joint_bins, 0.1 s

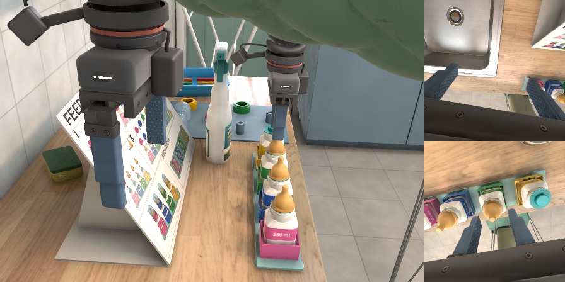R joints 80 19 -100 121 -106 83 -84, 510 112 1056, 0 0 -100, 14 -99 0, 44. L joints 69 81 -68 116 87 -92 34, 633 527 1207, 0 0 -100, 0 -100 0, 110. Torso joints 886. Base. Camera 491 874 1430, 17 -86 -48, -98 -20 2

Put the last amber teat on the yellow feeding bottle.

131 136 130 133 131 129 125 102 128 128 128 128 128 128 128 255 128 128 128 128
